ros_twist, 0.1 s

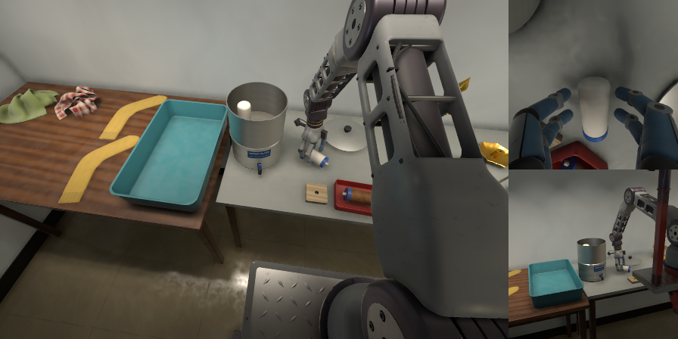R 825 35 38, -10 -14 -99, 81 -58 0, 64, tips 18 -40 147, 18 40 146, -18 41 147, -18 -41 147. Base. Camera 228 200 729, 57 8 -82, 13 -99 0

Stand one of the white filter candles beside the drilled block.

twist: {linear: {x: -0.009, y: -0.001, z: -0.013}, angular: {x: 0.00, y: 0.00, z: 0.00}}
gripper: {position: 0.064}
thumb: {thumb_x: 0.000, thumb_y: 0.000, thumb_z: 0.000}
index: {index_x: 0.000, index_y: 0.000, index_z: 0.000}
middle: {middle_x: 0.000, middle_y: 0.000, middle_z: 0.000}
ring: {ring_x: 0.000, ring_y: 0.000, ring_z: 0.000}
cmd_vel: {linear: {x: 0.000, y: 0.000}, angular: {z: 0.00}}
